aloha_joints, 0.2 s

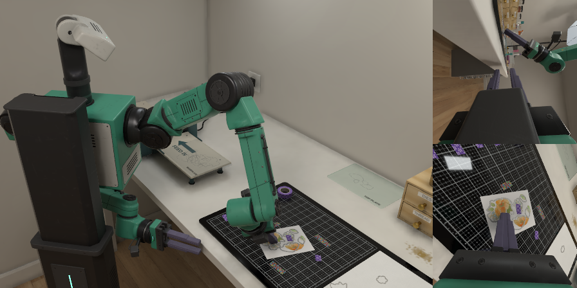R joints 15 132 -129 107 -103 -54 -9, 21 -527 23, 52 -33 -79, 4 -91 41, 0. L joints 17 1 -108 98 123 6 -17, -22 -317 4, -23 -97 -1, 0 -1 100, 22. Torso joints 701. Camera -912 -535 841, 86 15 -49, 17 -98 0
[0.295, 0.012, -1.885, 1.704, 2.149, 0.105, -0.297, 0.28, 0.258, 2.299, -2.246, 1.869, -1.794, -0.948, -0.160, 0.00, 0.701]

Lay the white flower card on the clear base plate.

[0.296, 0.013, -1.886, 1.705, 2.149, 0.107, -0.298, 0.28, 0.265, 2.302, -2.271, 1.897, -1.792, -0.956, -0.191, 0.00, 0.700]
